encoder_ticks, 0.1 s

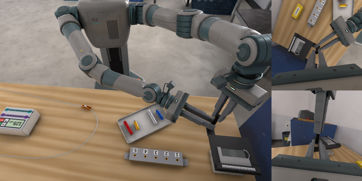R joints 78 -22 -78 40 -138 9 27, 792 441 102, 56 83 -11, 83 -56 0, 18. L joints 107 25 -93 22 92 -103 -65, 793 445 160, 5 0 -100, -88 -47 -4, 13. Torso joints 496. Camera 1063 158 635, -65 1 -76, 5 100 -3
2931,1801,1166,2501,478,2145,2359,18,3270,2334,987,2304,3095,875,1311,13,496

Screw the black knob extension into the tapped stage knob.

2930,1799,1168,2498,474,2144,2357,0,3266,2322,1004,2280,3073,871,899,9,496
